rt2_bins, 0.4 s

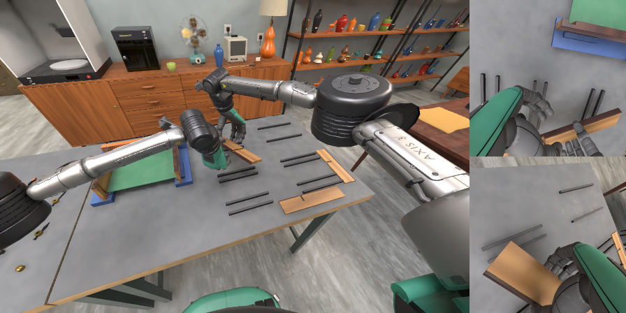R 598 -75 118, -31 25 -92, 51 -77 -38, 56, tips 15 11 124, 22 82 125, 4 82 125, -12 78 121, -28 78 109. L 524 -48 142, 77 -50 -40, 32 -24 92, 40, tips 15 -19 124, 23 -74 126, 6 -75 125, -10 -40 66, -21 -39 59. Base. Head -10 40. Camera 118 -15 506, 70 -14 -70, -18 -98 1

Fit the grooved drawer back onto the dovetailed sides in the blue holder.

0 128 128 128 128 128 128 146 129 128 128 128 128 128 128 128 128 128 128 128 128 128 128 143 110 115 137 119 123 179 128 122 128 128 133 128 128 133 128 128 128 128 128 128 128 128 128 128 128 128
